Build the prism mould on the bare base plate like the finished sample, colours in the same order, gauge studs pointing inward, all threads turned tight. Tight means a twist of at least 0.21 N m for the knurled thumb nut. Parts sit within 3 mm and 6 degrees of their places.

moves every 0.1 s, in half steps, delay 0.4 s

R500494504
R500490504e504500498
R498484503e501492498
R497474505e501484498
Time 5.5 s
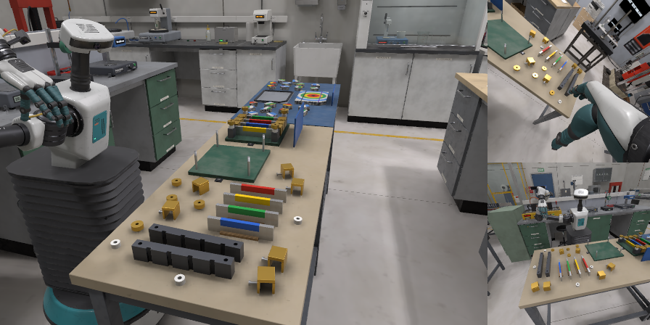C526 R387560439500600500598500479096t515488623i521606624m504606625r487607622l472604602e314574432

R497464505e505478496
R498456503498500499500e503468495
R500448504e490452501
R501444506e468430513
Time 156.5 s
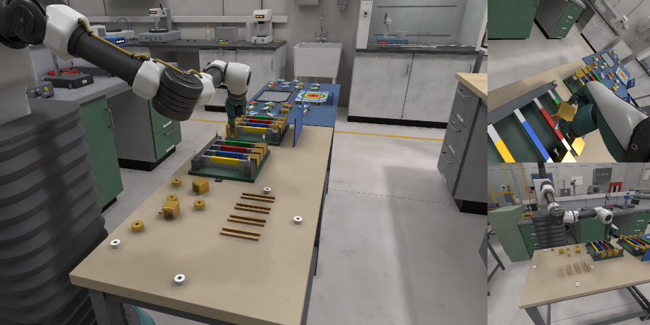C526 R488601538500600499481501598018t516524625i515569625m507545563r490543556l478542551e463547442

R444508491498424499500
R446510492500428500500
R456514491500440500500
R466514493498454499500
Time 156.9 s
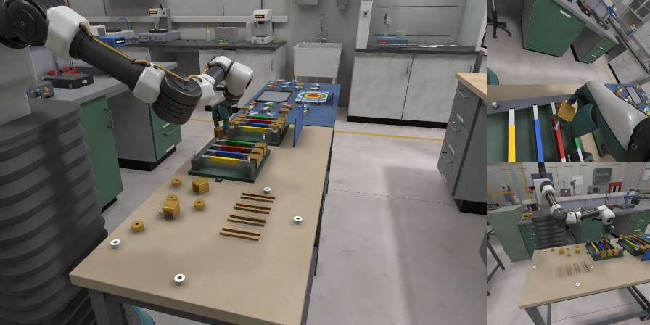C526 R478603536500600498438501579018t516524625i515569625m507545563r490543556l478542551e461552448

R482512496498474499500
R491508499
R497504498
R497498498500500500500t500514496
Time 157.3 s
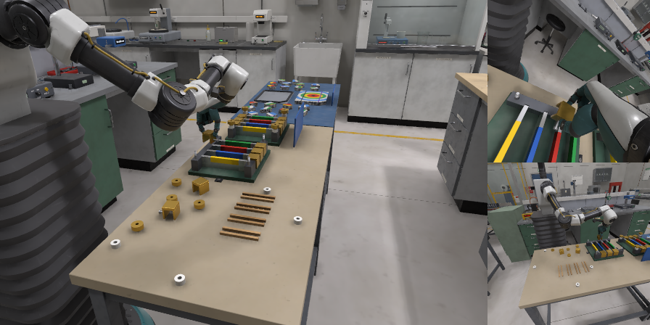C526 R468606535501600499408501540018t516524625i515569625m507545563r490543556l478542551e455560459

hold
hold
R498496499
R500498500
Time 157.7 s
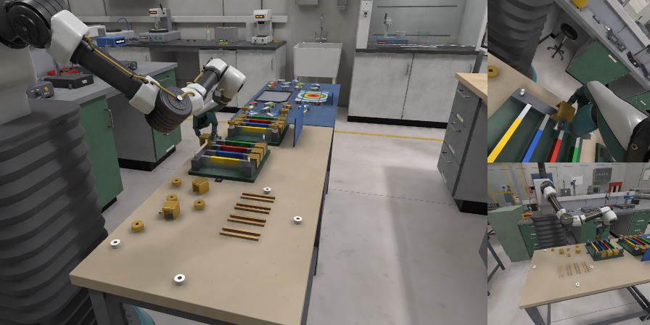C526 R466609534502600498404502529018t516524625i515569625m507545563r490543556l478542551e452562462

R500500500500498500500
R499502502500496500500
R499506502
R500508500500498500500
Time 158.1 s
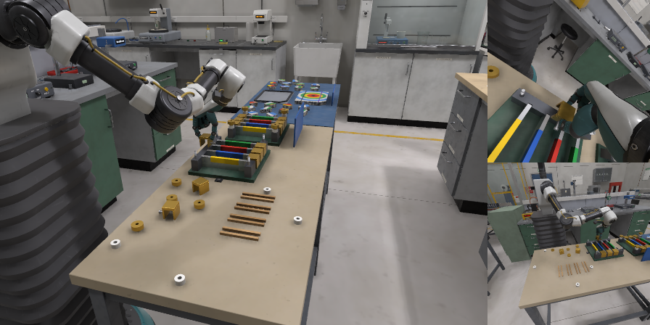C526 R466609534501600499404502528018t515524624i515569625m507545563r490543556l478542551e452562462

R499508497
R498504499
hold
hold
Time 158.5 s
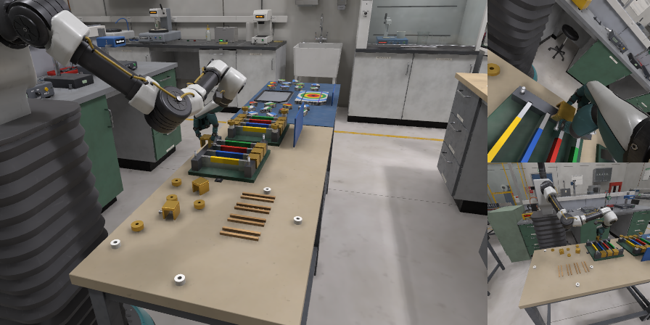C526 R466610535501600499404502527018t515524624i515569625m507545563r490543556l478542551e451563464

hold
R498502499
R498512499501502498500
R498522499503502499500
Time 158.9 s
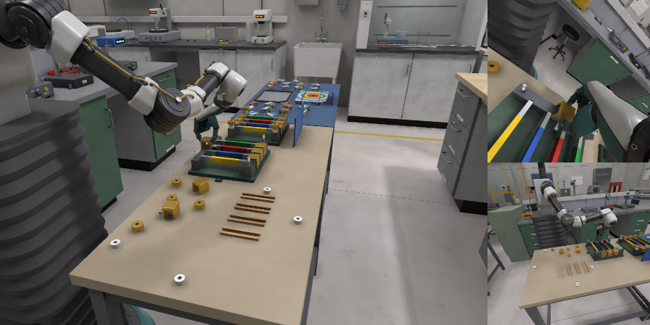C526 R466612535501600499404501526018t515524624i515569625m507545563r490543556l478542551e450564464

R497526498503502499500
R498522499
R498510499
R498500499
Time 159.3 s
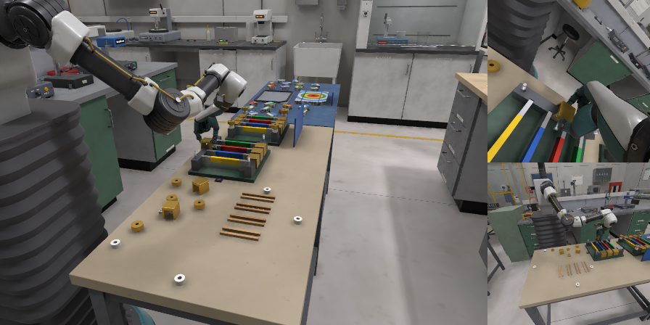C526 R467613535501600499404502527018t515524624i515569625m507545563r490543556l478542551e450564465

hold
hold
R498498499
hold
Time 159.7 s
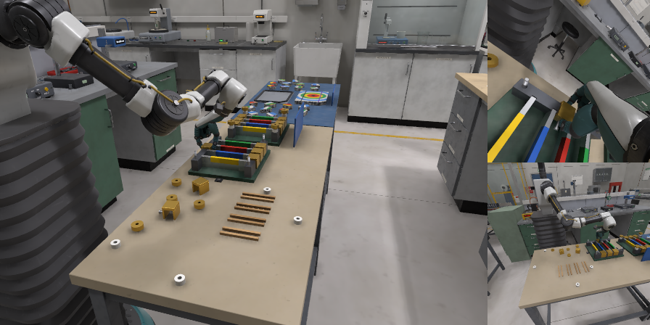C526 R467618535501600500404501528018t515524624i515569625m507545563r490543556l478542551e448566465

R498498499500502500500t501507499i501493499
Rt500499500i500499500
Rt500498500i500502500
Rt500496500i500504500
R497496501t500495500i500506500m500499503r500499502l500499501
R497488501m500499507r500497503l501498505
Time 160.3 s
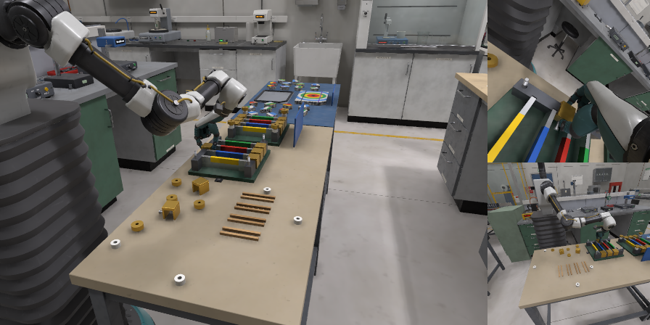C526 R467618535501600500404501528018t515524624i516569625m507545563r490543556l478542551e448565465

R497472501m500498507r500498506l500499504
R498454499m499500506r500499504l501498504
R497442498m499500505l501499504
R497436498r500500502l501499504
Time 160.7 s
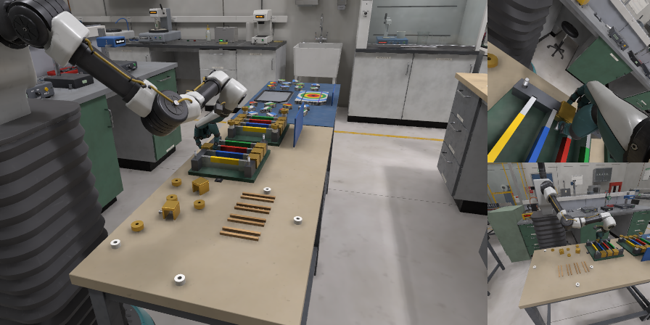C526 R467618535501600500404501528026t515519624i515574625m507544565r490542557l478541551e448565464

R498442499m500500502r500500502l500501503
R497456501r500500502l500500502
R496472500r500500502
Rr500500502
